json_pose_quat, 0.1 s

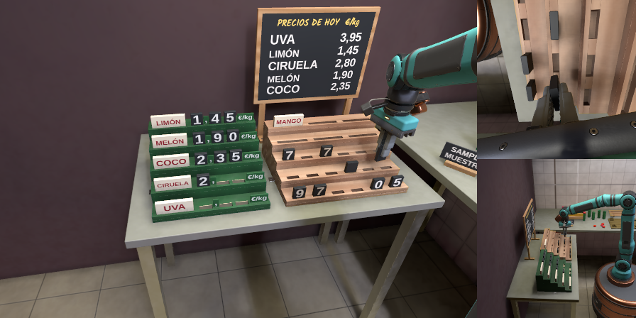R 634 61 64, 0 0 -100, 81 59 0, 10. Camera -169 280 526, 80 20 -57, 25 -97 2
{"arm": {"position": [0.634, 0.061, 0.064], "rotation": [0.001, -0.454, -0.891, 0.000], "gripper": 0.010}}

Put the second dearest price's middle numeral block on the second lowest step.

{"arm": {"position": [0.611, 0.108, 0.084], "rotation": [0.002, -0.295, -0.956, -0.004], "gripper": 0.000}}
